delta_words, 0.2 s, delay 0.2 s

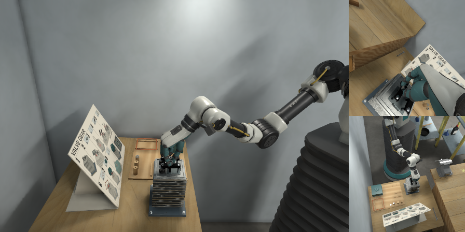R 26 484 631, -1 100 1, -95 -1 -31, 0, tips 9 37 125, 24 55 126, 7 45 70, -10 41 62, -22 41 55. Base. Camera 698, 3 43 90, 100 -8 0

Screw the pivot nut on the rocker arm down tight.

R right 0t510511496i494490495m500500500r500500499l500500500 B500500500
